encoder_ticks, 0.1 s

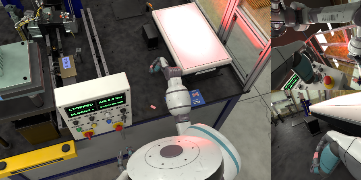R joints 25 13 32 95 17 -60 48, 706 -597 39, 62 33 -71, 43 -90 -5, 14, tips 24 33 134, 26 81 136, 8 54 85. L joints -12 29 -27 128 -24 43 -7, 335 -37 181, 78 -60 14, 48 44 -76, 50, tips 21 -23 153, 30 -93 154, 6 -93 154. Torso joints 539. Base. Camera -23 203 1413, 41 -36 -84, -68 -74 -1
2333,2201,2416,3130,2237,1371,2593,14,24,33,134,26,81,136,8,54,85,1909,2374,1739,3501,1772,2532,1972,50,21,-23,153,30,-93,154,6,-93,154,539,0,0,2048

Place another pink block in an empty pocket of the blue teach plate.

2329,2208,2411,3141,2239,1348,2589,10,24,35,133,27,78,135,8,54,85,1908,2374,1739,3501,1772,2532,1972,50,21,-22,153,30,-93,155,6,-93,154,539,0,0,2048
